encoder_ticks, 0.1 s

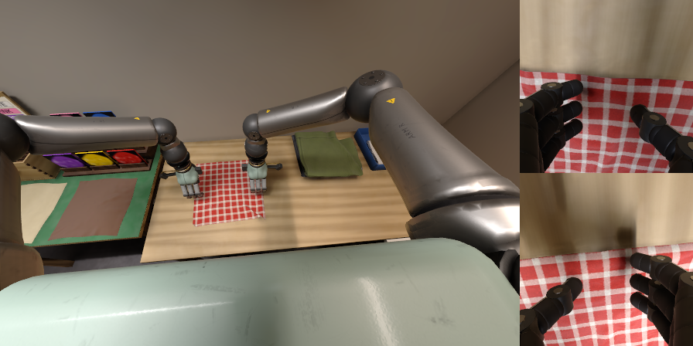R joints 88 9 -118 88 -63 2 -10, 487 -27 812, -4 -1 -100, -100 1 4, 47, tips 0 -34 145, 23 32 147, 0 32 147, -23 32 147. L joints 90 39 -121 100 -61 -2 -29, 485 237 813, -5 0 -100, 100 4 -5, 48, tips 0 33 145, 23 -32 147, 0 -32 146, -23 -32 147. Torso joints 767. Base. Head -5 58. Camera 125 -4 1479, 52 -5 -85, -9 -100 0
3054,2151,708,3047,1335,2067,1930,47,0,-34,145,23,32,147,0,32,147,-23,32,147,3077,2496,676,3180,1350,2024,1721,48,0,33,145,23,-32,147,0,-32,146,-23,-32,147,767,0,0,2048,1992,2709

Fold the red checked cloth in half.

3037,2141,699,3026,1348,2059,1921,48,0,-34,145,23,32,147,0,32,147,-23,32,147,3059,2484,671,3163,1367,2015,1717,48,0,34,145,23,-32,147,0,-32,146,-23,-32,147,766,0,0,2048,1992,2709
